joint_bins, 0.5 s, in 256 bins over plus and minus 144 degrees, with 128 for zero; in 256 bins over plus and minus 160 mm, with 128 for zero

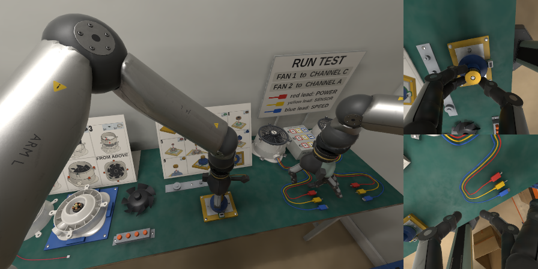R joints 124 60 -134 115 -72 9 -110, 457 -365 132, -1 -1 -100, -34 -94 1, 34, tips 0 -27 145, 23 102 129, 0 25 147, -23 102 129. L joints 118 -9 -131 103 -40 18 -165, 433 -58 78, 0 0 -100, -100 9 0, 21, tips 0 23 144, 23 -15 146, 0 -15 145, -23 -78 145. Torso joints 724. Base. Camera 138 -2 656, 74 0 -68, 0 -100 0

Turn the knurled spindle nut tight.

128 128 128 128 128 128 128 69 128 128 128 128 128 128 128 128 128 128 128 128 128 128 128 128 128 128 128 87 128 134 129 128 118 128 128 116 129 128 113 119 128 128 128 128
